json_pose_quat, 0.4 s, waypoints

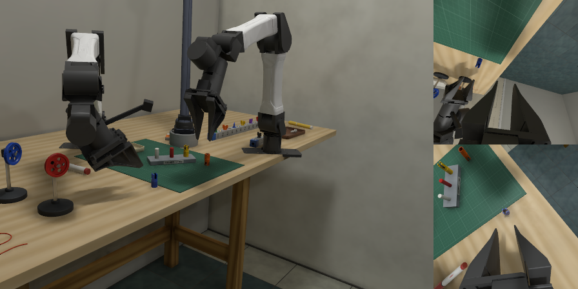R 431 -118 876, -28 42 -86, 90 43 -8, 33. L 366 48 926, 52 -24 -82, 44 90 2, 31. Camera 1384 -18 1186, -96 9 -27, 8 100 5
{"right": {"position": [0.431, -0.118, 0.876], "rotation": [0.243, -0.522, -0.811, -0.105], "gripper": 0.033}, "left": {"position": [0.366, 0.048, 0.926], "rotation": [0.291, 0.220, 0.929, -0.059], "gripper": 0.031}}

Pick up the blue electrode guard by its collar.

{"right": {"position": [0.413, -0.086, 0.820], "rotation": [0.255, -0.475, -0.829, -0.146]}}
